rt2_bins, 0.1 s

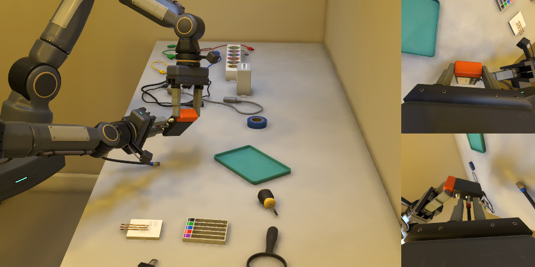R 367 375 136, -13 98 -17, -36 -20 -91, 21. L 403 437 164, 21 -28 -94, -11 -96 26, 59. Camera 1526 -701 809, -63 67 -40, 73 69 0

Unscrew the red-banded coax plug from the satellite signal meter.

0 128 128 128 128 128 128 255 128 128 128 128 128 128 140
